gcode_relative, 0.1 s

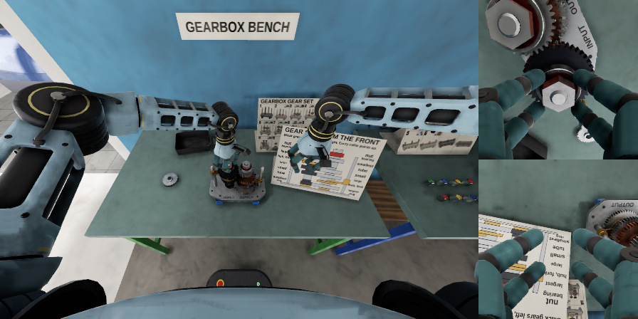R 438 -207 310, 0 0 -100, 0 100 0, 26, tips 19 -21 131, 19 21 131, -19 21 131, -19 -21 131. L 503 44 228, 0 0 -100, -86 51 0, 25, tips 19 21 131, 19 -20 131, -19 -21 132, -19 21 132. Base. Head 0 52. Camera 131 -1 728, 62 0 -78, 0 -100 0

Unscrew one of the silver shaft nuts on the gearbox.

T1 G91 G1 X0.0 Y0.0 Z0.0 A0.0 B0.0 C0.0 S26.3
T2 G91 G1 X0.0 Y0.0 Z0.0 A0.0 B0.0 C0.0 S20.2
T2 M100 (index) 0.0 1.4 0.0
